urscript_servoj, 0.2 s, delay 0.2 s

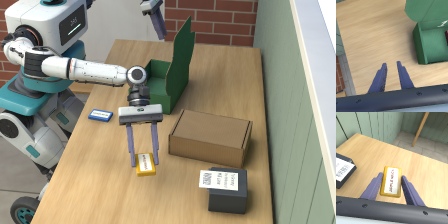R joints 113 43 -122 67 -115 78 -92, 649 -537 914, 34 -64 -69, -89 -46 0, 55. L joints 125 66 -102 126 -84 88 -119, 422 267 922, 34 0 -94, 1 -100 0, 30. Torso joints 213. Base. Camera 1068 -1587 1869, -26 78 -57, 95 32 1
servoj([1.9803, 0.7583, -2.1334, 1.1660, -2.0083, 1.3532, -1.6009]) # right
rq_move(145) # right
servoj([2.1763, 1.1467, -1.7783, 2.2045, -1.4740, 1.5329, -2.0839]) # left
rq_move(196) # left
set_torso([0.213])
set_base([0.000, 0.000, 0.0000])

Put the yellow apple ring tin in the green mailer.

servoj([2.1149, 0.8610, -2.1602, 1.6465, -2.0452, 1.4554, -1.4327]) # right
rq_move(150) # right
servoj([2.1785, 1.1463, -1.7768, 2.2040, -1.4720, 1.5351, -2.0839]) # left
set_torso([0.212])
set_base([0.000, 0.000, -0.0005])
